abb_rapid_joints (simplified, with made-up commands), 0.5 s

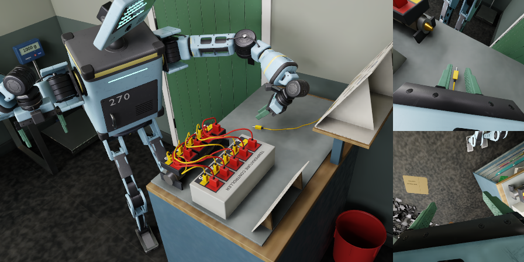R joints 138 78 -80 125 -63 115 -126, 321 -367 310, 0 0 -100, 0 100 0, 110. L joints 120 53 -125 59 135 -106 35, 438 442 91, -58 -41 -70, -58 82 0, 30. Torso joints 450. Base. Camera 1362 -342 936, -71 36 -60, 52 85 -11
T_ROB_R: MoveAbsJ [137.6,77.5,-79.9,124.5,-63.3,115.1,-126.4], v10, fine, tool0;
T_ROB_R: g_MoveTo 110.0;
T_ROB_L: MoveAbsJ [119.6,53.0,-125.1,59.4,135.5,-106.1,35.0], v10, fine, tool0;
T_ROB_L: g_MoveTo 29.7;
Set_torso [449.8];
Set_base [0.0,0.0,0.0];

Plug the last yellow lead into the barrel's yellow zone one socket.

T_ROB_L: MoveAbsJ [115.5,52.2,-124.4,56.5,136.2,-105.2,33.2], v50, fine, tool0;
Set_base [0.2,0.0,0.0];
